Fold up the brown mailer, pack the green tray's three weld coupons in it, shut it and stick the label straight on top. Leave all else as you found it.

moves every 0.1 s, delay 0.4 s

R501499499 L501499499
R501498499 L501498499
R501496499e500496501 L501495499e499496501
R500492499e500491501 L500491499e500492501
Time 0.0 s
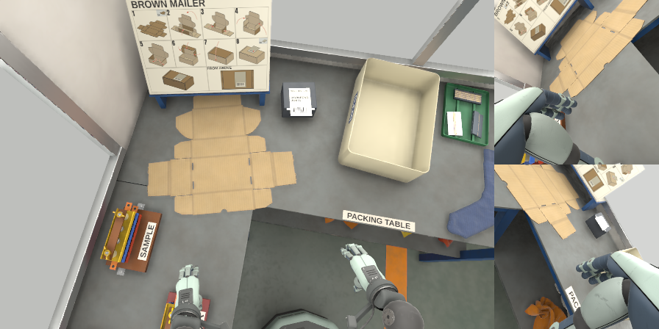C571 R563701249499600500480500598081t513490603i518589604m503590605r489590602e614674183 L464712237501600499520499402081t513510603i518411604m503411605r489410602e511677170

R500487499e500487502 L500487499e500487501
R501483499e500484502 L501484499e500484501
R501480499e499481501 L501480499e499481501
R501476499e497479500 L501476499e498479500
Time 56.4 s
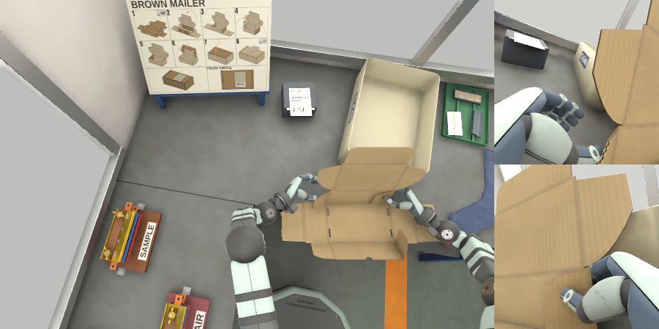C571 R609738306406532516508475597000t518538600i513552604m503547603r490548602e648686234 L553737311595532499500497400040t514487605i518435605m504434605r490434602e495666261

hold
hold
Lt499502500
L500500500
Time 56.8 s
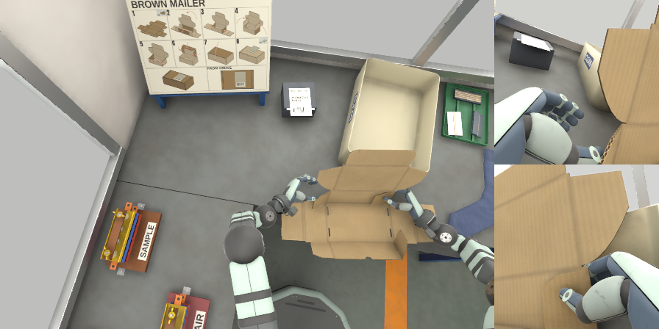C571 R610739306407531519511475596000t520538601i517552605m504546603r490548602e648685234 L552737311594533500500497400040t514487605i518435605m504434605r490434602e495666261

L500500501
Lt499501501
hold
hold
L501500494498499499500t500505500i500496500m500496500r500497500
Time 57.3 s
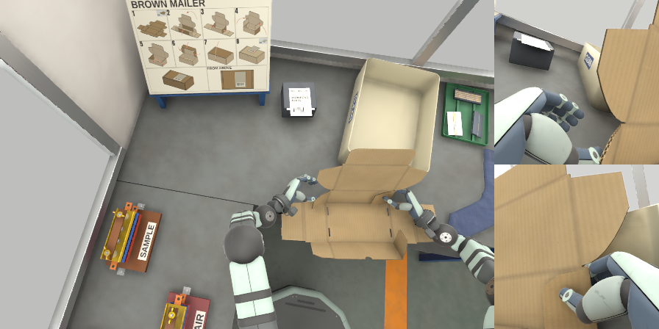C571 R610739306407531519511475596000t520538601i517552605m503546603r490548602e648685234 L552737311594533499500497400041t513488604i518435605m504434605r490434602e495666261

L503500488496498498500t500510500i500492500m500493500r500493500
L507499487496498498500t500514499i500491500m500491500r500491500
Rm501497499 L511499490496499498500t501514499
L514500492495499498500t501511499i500497500
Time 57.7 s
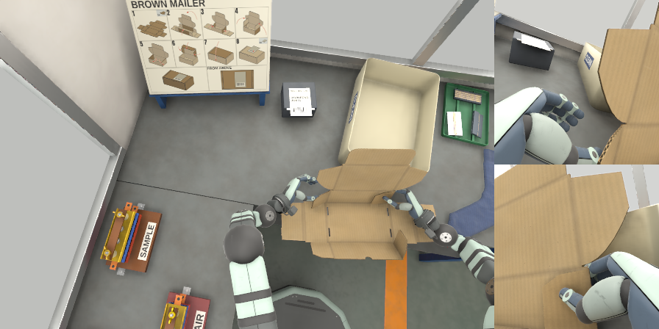C571 R610739306407531519511475596000t520538601i517552605m503546603r490548602e648685234 L553737309595532500501495400043t512488605i518432605m504432605r490432602e495666261

L515500493495499498500
L517500495496498499500t501503499
L517502496496498499500t501500500
L511501498t501499500
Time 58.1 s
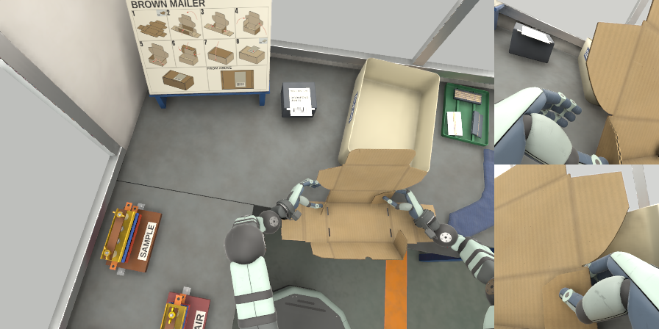C571 R610739306407531519511475596000t520538601i517552605m504546603r490548602e648685234 L557737306596529500503489401063t512501604i518425605m504425605r490424602e496664261

Lt501498500
Lt500497500
Lt500496500
Li500501500m500502500r500502500
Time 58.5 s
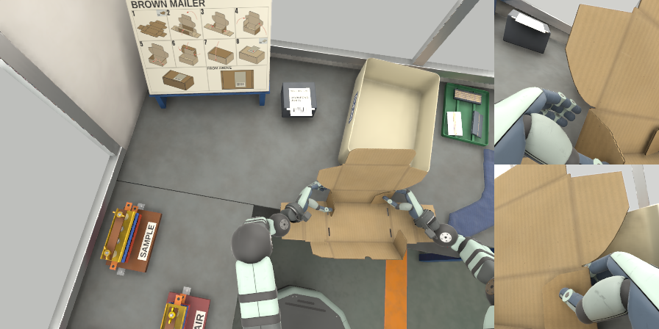C571 R610739306407531519511475596000t520538601i517552605m504546603r490548602e648685235 L563738304596528500505484401065t513503604i518425605m504425605r490424602e500663261

L502500500500501501500t500494501i500505500m500505500r500505500
L504499500t500491501i500508500m500508500r500508500
L506500500500501501500t499488500i500510500m500510500r500510500
L507500501500500501500t500488500i500510500m500511500r500511500
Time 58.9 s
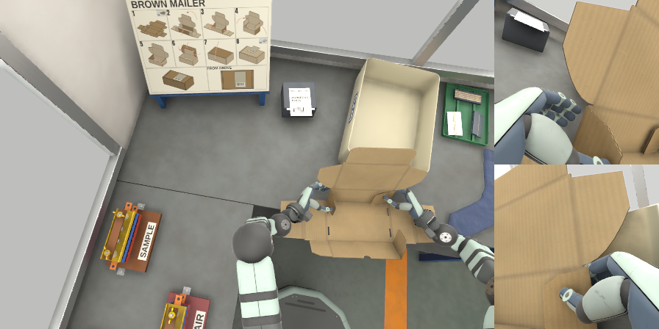C571 R610739306407531519511475596000t520538601i517552605m504546603r490548602e648685235 L563738304596528500505484401062t513499604i518425605m504425605r490424602e500663261

Rm500498499 L509500501t500489500i500511500m500511500r500511500
L511500501t500489500m500511500r500511500
L512501501t500489500i500499500m500503500r500511500
L513502500t500494500i500500499r500505500
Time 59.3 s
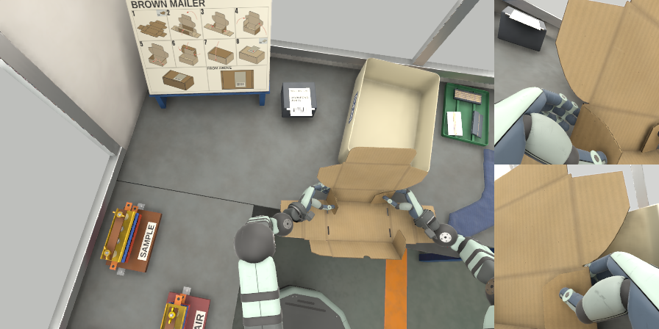C571 R610739306407531519511475596000t520538601i517552605m504546603r490548602e648685235 L566738305596529499504484401038t512488605i518437606m504438605r490437602e501662261

L512502500t502489497i500510498m500505498r500503499
L510502500502501500500t503478491i499519495m500508497r500505498
L507502501t504470486i499522493m500511496r500506498
L506502501502501500500t503478489
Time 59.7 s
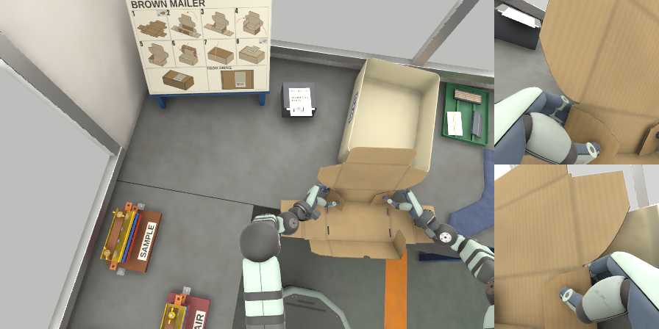C571 R610739306407531519511475596000t520538601i517552605m504547603r490548602e648685234 L570738305596529499504484401026t512479605i518439606m504443606r490446603e504663262

L505501501503501500500t501483492i500520492m500509497r500503499
L505501500505502500500
R498502499 L505501499506503501500t501482491i501521491m500509497
R498501499 L506501498507503502500t502481490m501508497r500501500
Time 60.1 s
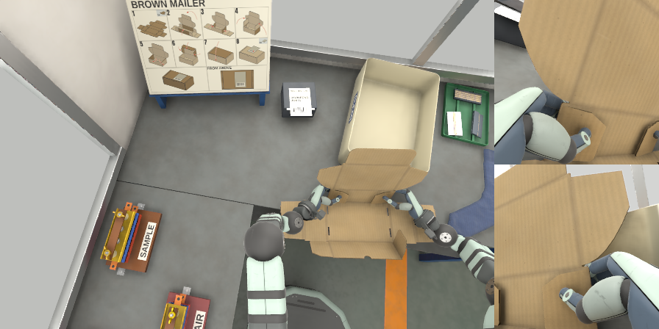C571 R610739306407532519511475596000t519538601i518552605m504547603r490548602e648685234 L573739306596529499503486401002t514464600i517449604m504450603r490452601e506665262

R498500499 L506500500509505502500
L506499502509507501500
R496501499 L506498504509507501500
R496501498 L505498504509507501500t498480490i498520491r500501500
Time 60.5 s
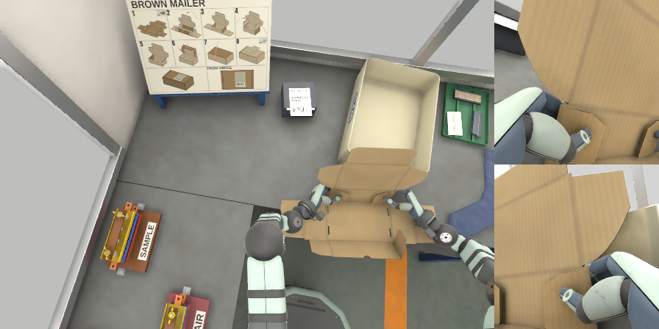C571 R610739306407532520512475596000t519538600i518553605m504547604r490548602e648684234 L573739307595531499500497400001t515465600i518450604m503453603r490454600e507667262

L505498504510507501500
L504498504510508501500
R494501497 L504498504509508501500
L504499504508507501500
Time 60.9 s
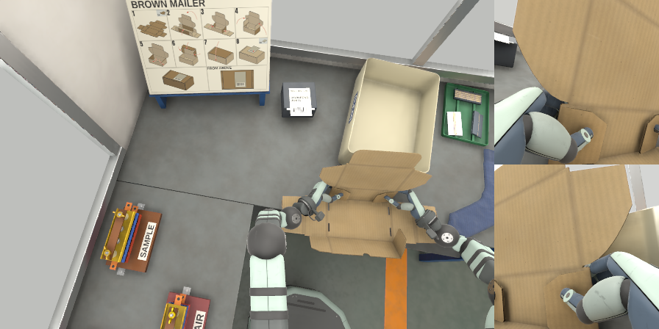C571 R611738306407532520512475596000t518539600i518553605m504548604r490548602e649683234 L574739309594533495492508401001t516465601i518450604m504453603r490454600e508671262

L503500501506504500500t497481490i501521490r500501500
L503501499
hold
hold
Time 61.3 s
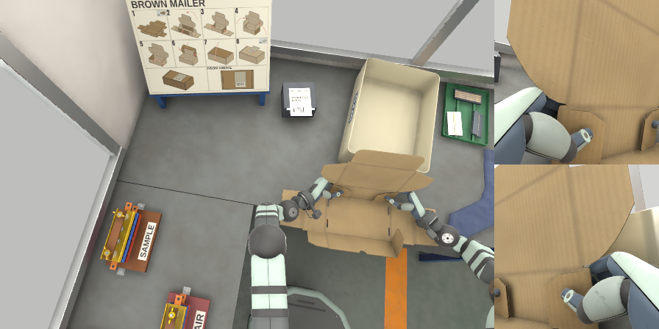C571 R611738306408532521513475596000t517539600i518553605m504548604r490548602e649683234 L575739311593536490481520404001t515465601i516450604m504454603r490455600e508676262

R494502496t495515492i499483494m500497499 L502502498503501500500
R493502494t497505498i500494499m500499500e502502499 L501502497505501500500t495481491i501521490m500506496r500501500
R493503494t500499500i501500500m500500499e504502497
R494503494i501500499m500500499r500501500 L501502498502500501500
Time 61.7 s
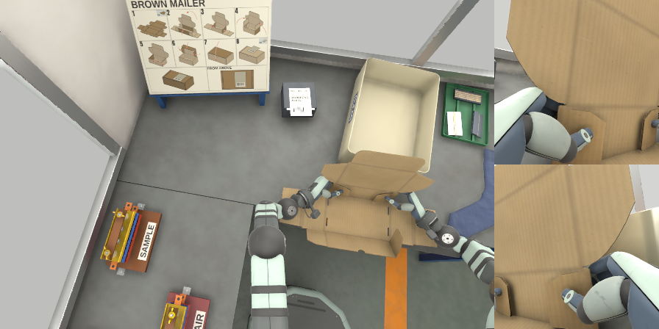C571 R611738306408532521513474596000t517539600i518553605m504548604r490548602e649683234 L575739311593535490481523405001t515465601i515450604m504454603r490456600e508678262

R498502495t499498500i500499499m500500499r500502500
R504501496499500499500t499498500i500499499r500502500 L501502498
R512502497497500496500t499497500i500501500m500502500r500504500 Lt493481490r500501500
R519502499494501492500t497489502i500505500m500507501r500508500
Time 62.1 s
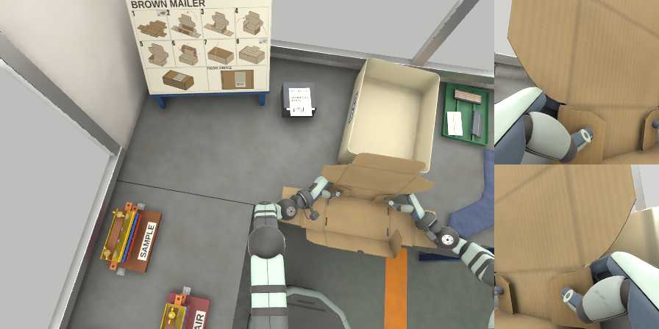C571 R610739304408532521513474596002t518538600i518556605m504550604r490548602e651683234 L575739311593535491480527406001t516466601i517450605m503455603r490456600e508679262

R522497499493501490500t496485503i500506500m500507501r500509500
R522493499493501489500t495483503i500503500m500505501r500506500
R522491498492501489500t497490502 Lt492482491m501506497r501501500
R522491495492502490500t499496501m500503500r500502500
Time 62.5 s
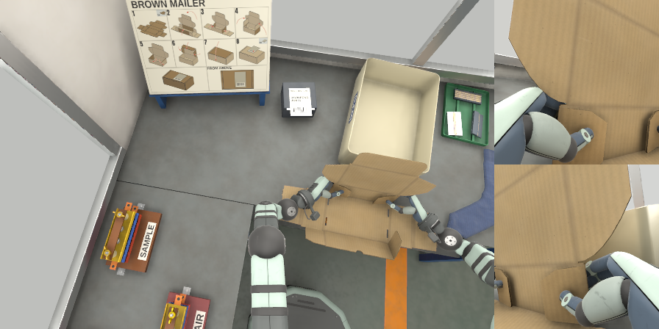C571 R615740303410539519511478597010t517533601i518558605m504553604r490553602e652680233 L575739311593535491480527406001t516466601i517450605m503455603r490457600e508679262

R524493479494507493500t500497500i500504500m500506500r500505500e502468496
R527495463496514496500t500494500i500507500m500509500r500508500e507467491
R528495455497517498500t500491500i500510500m500510500r500510500e511471487
R525496454497517498500t500489500i500511500m500511500r500511500
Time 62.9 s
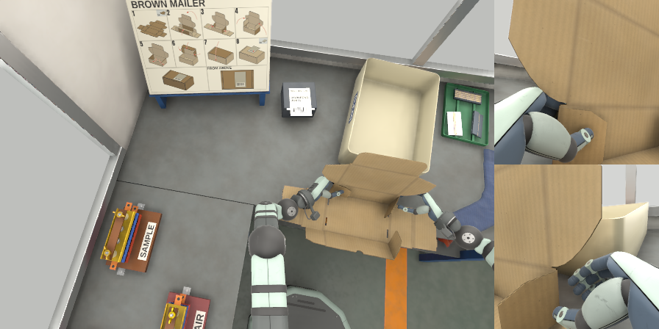C571 R625738303418554516511488599029t513518604i518561605m504558605r490559602e653666233 L575739311593535491480527406001t516466601i517450605m504454603r490458600e508679262

R515500454499516499500t500488500i500511500m500511500r500511500
R504505452501515500500t500488500i500511500m500511500r500511500e524501480
R495509449503515501500t500488500m500511500r500511500e538516469
R490511448504515501500t500489499i500507500m500511500r500511500e547535456
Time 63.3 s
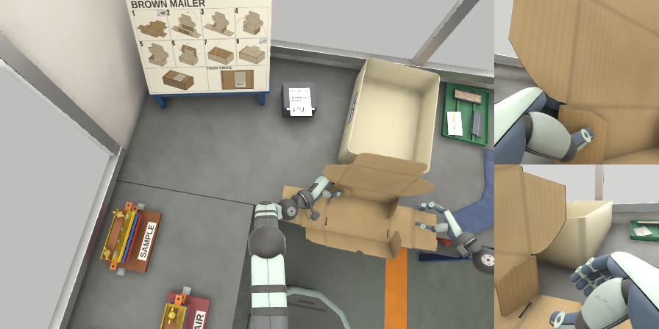C571 R639736284427560534536492593052t512508604i518573605m504572605r490572602e658653228 L575739311593535491480527406001t516466601i517450605m505454603r491458600e508679262

R488512450505514501500t500490498i500511497m500511499r500511499e546551448
R489511455505512501500t500490496i500512495m500511497r500511497e535558446 Lm499507495e500504500
R493513469501509503500t500489495i500513494m500511495r500509495e520544459
R496515484498505506500t501489494i500512493m500511494r500509494e508525477
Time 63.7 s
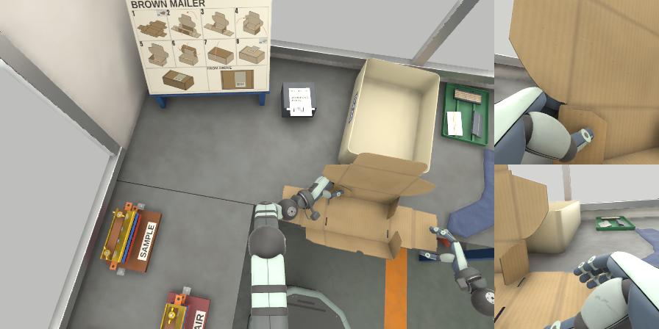C571 R637740263436557552557488581080t512493604i518585605m504586605r490587603e673659214 L575739311593535491480527406001t516466602i517450605m505454603r491458600e508679262

R495522495495503511500t498489493i500511492m500511492r500511493e503515489
R496527500492503514500t499489492i500511492m500511492r500512492e501511493
R496523505494502511500t500491493i500508494m500509493e498509502
R495518509497500505500i497505496r500506494e494508513
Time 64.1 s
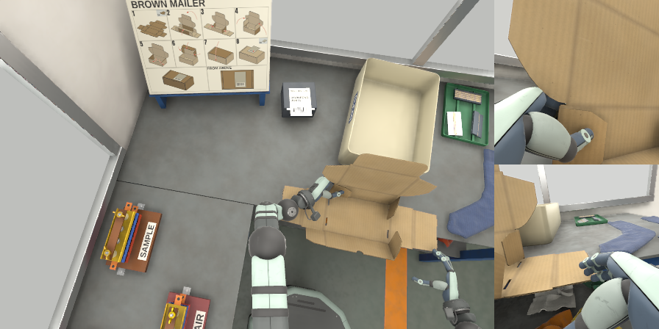C571 R635745252440553560567491574081t513481599i518599599m504598600r490597598e683678197 L575739311593535491480527406001t515466602i517450605m503455602r491458600e508680262

R493515519500498501500t501497497i492502498
R491511526502497499500i488499501r500502498
R490499521502496499500i484496504
R490487511502496499500i482493506
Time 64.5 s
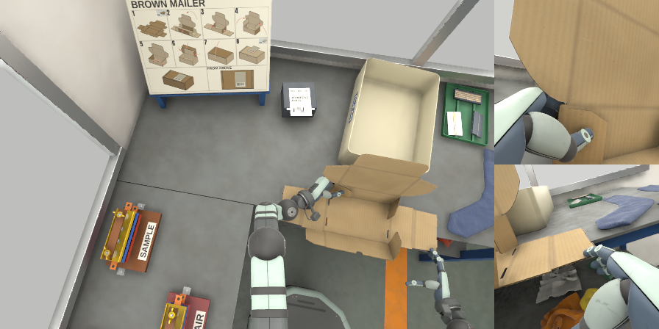C571 R633753254435547560569504572081t512470591i530612588m503610592r490609590e683683196 L575738310593535491480528406001t515465601i517450605m503455602r491458600e508680262

R491485505i483489509 Li499522488m501507496
Ri486487510
Ri486485510
Ri486485509
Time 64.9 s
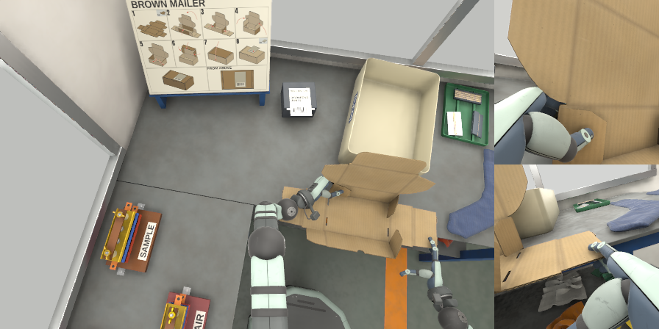C571 R631752262436545562568497573081t513469589i525618583m499611591r489611588e680685202 L575739312593535491481527406001t516466601i517450605m503455602r491458600e508680262

R494501499i485483509m505499500
R492502488497497501500i485483510m506499501
R491503475495498502500i485482509m507499501e508502481
R491504470494499502500i484483509m508499501e509506473
R492506472494499502500i484483508m508501499e506506478 Lt492481490i498522489
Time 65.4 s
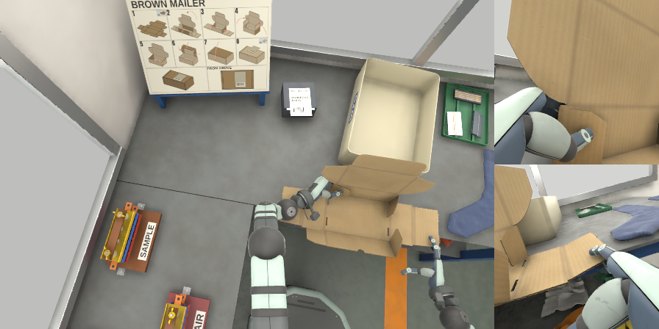C571 R631750262435544562568497573081t513468589i522615586m498611590r488611588e680684201 L574739311593535491481527406001t515466602i518450604m503455602r491458600e508680262

R494513481494500502500i483483508m509503498e502507490
R497519490494501502500i480483507m509505496e498508501
R497520497i477482507m510506495 Li497520490r500501500
R497518502i473481508m510506495
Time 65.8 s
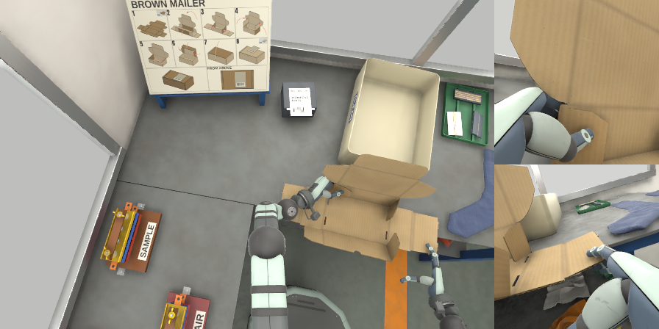C571 R628750252434544560568502573081t513468589i524611589m499606594r488611588e683687193 L575739310593535490480527406001t516466602i518450604m503455602r491458600e508680262

R495516513496498500500i469480509m508506495
R493513524497497500500i466479509m506506495
R492509526497496500500i464478509 Li496520490r499499500
R491505521496495500500i463477510
